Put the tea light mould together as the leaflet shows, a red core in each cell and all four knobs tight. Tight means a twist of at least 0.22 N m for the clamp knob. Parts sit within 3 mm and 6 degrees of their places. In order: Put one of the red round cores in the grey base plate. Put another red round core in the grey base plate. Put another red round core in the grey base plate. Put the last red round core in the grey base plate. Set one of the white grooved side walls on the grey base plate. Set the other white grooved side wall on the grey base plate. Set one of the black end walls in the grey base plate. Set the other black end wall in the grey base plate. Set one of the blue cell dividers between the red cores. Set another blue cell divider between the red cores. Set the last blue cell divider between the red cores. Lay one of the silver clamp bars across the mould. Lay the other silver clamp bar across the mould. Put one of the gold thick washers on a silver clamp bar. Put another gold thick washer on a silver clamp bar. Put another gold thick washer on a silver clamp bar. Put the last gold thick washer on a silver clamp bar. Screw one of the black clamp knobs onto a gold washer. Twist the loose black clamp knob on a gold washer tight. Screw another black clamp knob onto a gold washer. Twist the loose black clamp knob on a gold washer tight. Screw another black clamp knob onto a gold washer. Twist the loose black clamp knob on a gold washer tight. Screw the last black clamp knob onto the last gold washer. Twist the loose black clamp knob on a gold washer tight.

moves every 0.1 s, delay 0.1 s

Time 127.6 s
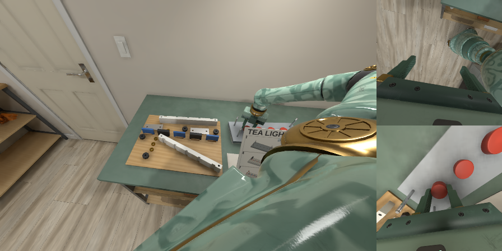C549 R585641365501600500585499447037e609540315 L396570246500600500599500487110e375529178 E463549

R500504500
hold
hold
R500500500500500500515
hold
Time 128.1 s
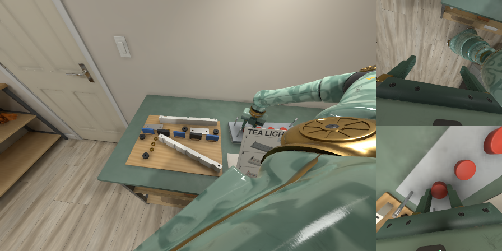C549 R585643365501600500585499447037e609540315 L396570246500600500599500487110e375529178 E463549

hold
hold
R500489499
R500471499
R497454498
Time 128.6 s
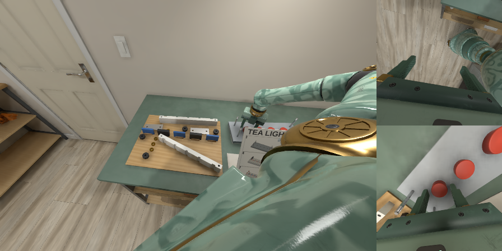C549 R585640364501600500585499447052e609540315 L396570246500600500599500487110e375529178 E463549

R493444496
R479450490
R459469483e503498495
R444487478499500500488
R439496476
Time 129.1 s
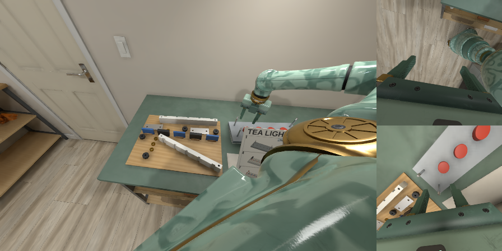C549 R572618360501600501585500447052e614532308 L396570246500600500599500487110e375529178 E463549

R439500474499494500500
R441500475499483501500
R443500477499472501500
R445500478499463500500
R447500478500459500500
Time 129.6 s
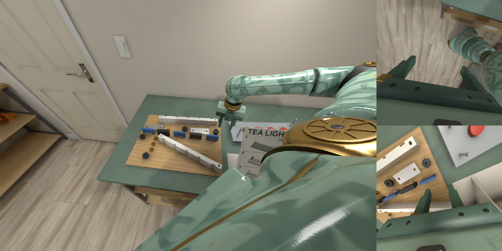C549 R541617347501600500597499474040e606540318 L396570246500600500599500487110e375529178 E463549

R447499478500457501500e467521527
R447499478500457501500e462520527
R447499479500457500500
R449504479500457500500
R451511480500457500500
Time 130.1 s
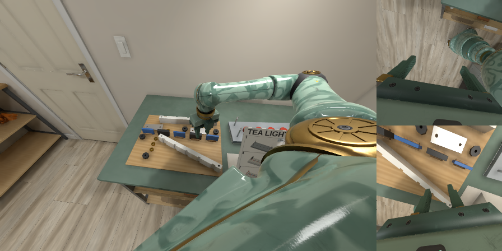C549 R513617335501600500586499551040e587552333 L396570246500600500599500487110e375529178 E463549

R461522484500463501500
R478534491500474501500
R492538496500485501500
R499532499
R501521500
